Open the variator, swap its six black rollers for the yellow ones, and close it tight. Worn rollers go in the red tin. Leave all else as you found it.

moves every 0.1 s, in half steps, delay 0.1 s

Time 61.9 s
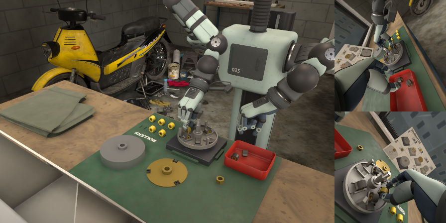C529 R516614423491599487444484419010t513522604i513555605m505536555r491535549e506531494 L556604406499600498599501484014t513479605i513441605m505464561r491467554e645535421

R477448529502500498500m500500503r500499505 L432460545496496500500
R454464552506500496500m500500502 L413484560496496500500
R431484573508500494500m500500502 L401494567496494500500
R420496588510502494500m500500504r500500501e424510594 L399500569496494500500m500499500
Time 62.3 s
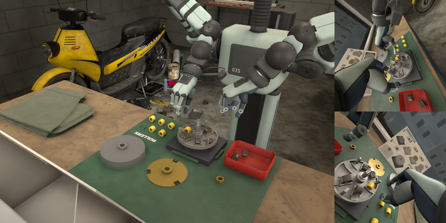C529 R509606430492599489444487418015t513520604i513559605m505536559r491534555e502526504 L541596416500600496599500487014t513479605i513441605m506464562r491466555e635528424

R418500592510502494500m500500502 L405506565496494500500
R422502592510500494500m500500502 L432524549
R428506584510500494500 L459544532498498502500
R447524561510500496500 L485550513498498502500
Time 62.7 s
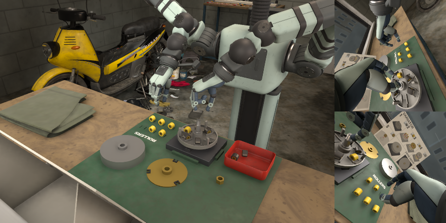C529 R492606449497600495443495418015t513520604i513559605m505536562r491534555e487529526 L524600427500600494600499491014t513479605i513441605m506463562r491466555e616525428

R470546535508500498500 L498542502
R487552515 L504526498
R498542504
R502524502
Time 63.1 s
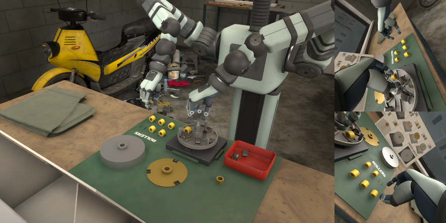C529 R485615456499600500443499418015t513520604i513559605m505536562r491534555e480536534 L522608428500600493600500492014t513479605i513441605m506463562r491466555e611528426

hold
hold
hold
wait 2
R504498500 L504498500
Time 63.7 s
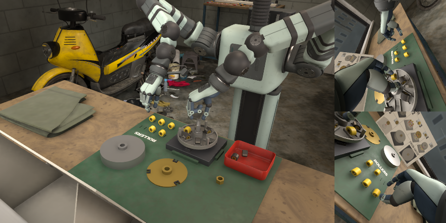C529 R485617456499600500443499418015t513520604i513559605m505536562r491534555e479537533 L522607428500600493600500492014t513479605i513441605m506463562r491466555e611528426

R506496498 L506498500
hold
hold
hold
